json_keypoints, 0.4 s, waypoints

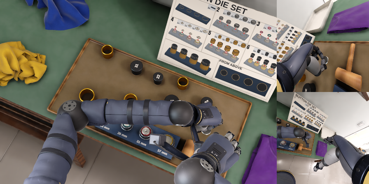R 433 5 396, 0 0 -100, 100 0 0, 96, tips 15 -12 123, 21 106 124, 4 106 125, -13 107 122, -28 104 102. L 615 79 60, 1 0 -100, -86 50 -1, 0, tips 18 -36 106, 19 -52 108, 7 -44 66, -10 -41 59, -21 -40 53. Camera 147 -38 1321, 31 27 -91, 65 -76 0
{"right": {"points": [433.1, 5.1, 516.3, 374.9, 5.1, 396.4, 490.9, 5.1, 396.3], "thumb": [14.9, -12.0, 123.1], "index": [21.1, 105.6, 124.2], "middle": [3.9, 106.3, 125.3], "ring": [-12.6, 106.7, 121.6], "little": [-28.2, 104.3, 102.2]}, "left": {"points": [614.3, 78.8, 180.5, 606.7, 84.2, 60.4, 624.0, 74.1, 60.5], "thumb": [17.5, -36.3, 106.4], "index": [19.1, -52.4, 108.1], "middle": [6.9, -43.9, 66.2], "ring": [-9.7, -40.6, 59.1], "little": [-21.4, -40.4, 53.2]}}

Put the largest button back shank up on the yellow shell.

{"right": {"points": [433.2, 5.7, 516.9, 375.2, 5.7, 396.9, 491.2, 5.7, 396.9]}, "left": {"points": [542.5, 134.3, 180.5, 532.7, 139.2, 60.6, 550.0, 129.1, 60.4], "thumb": [18.3, -40.6, 104.3], "index": [20.0, -48.3, 106.0], "middle": [6.9, -44.7, 64.4], "ring": [-10.6, -42.2, 57.2], "little": [-21.2, -40.4, 52.9]}}
